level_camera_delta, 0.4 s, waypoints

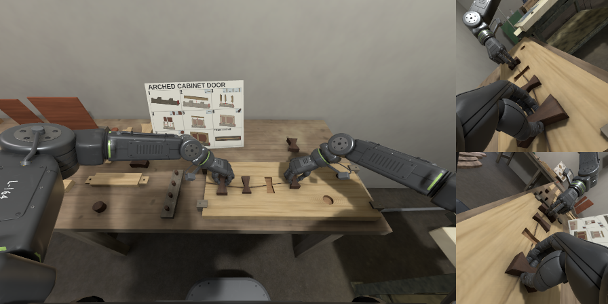R 247 530 335, -1 100 2, -100 -1 0, 13, tips 13 26 104, 20 52 105, 6 52 106, -9 35 48, -18 35 44. L -19 529 325, 2 100 -2, -100 2 -2, 15, tips 12 -25 104, 20 -51 105, 5 -52 105, -9 -35 47, -18 -35 43. Base. Head 0 48. Camera 586, 0 74 67, 100 0 0

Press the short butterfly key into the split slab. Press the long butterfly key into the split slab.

R500504500500500500487t501509498i499496499m499496498r500500500l500500500 L500501499500500500486t501493498i499506498m500503499r500500500l500500500 B500500500 E500499
